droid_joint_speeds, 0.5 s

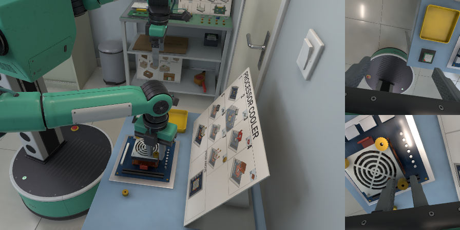R joints 95 35 -99 79 -86 84 133, 696 -224 80, 1 -1 -100, 100 1 1, 27. L joints 108 30 -93 100 106 -94 85, 560 94 225, 0 0 -100, 26 -97 0, 110. Torso joints 520. Camera 909 -685 675, -26 71 -66, 93 37 4

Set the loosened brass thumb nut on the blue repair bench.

[-0.03, 0.00, 0.05, -0.01, -0.04, 0.04, -1.66, 0.92, 0.00, 0.00, 0.00, 0.00, 0.00, 0.00, 0.00, 0.00, 0.000]
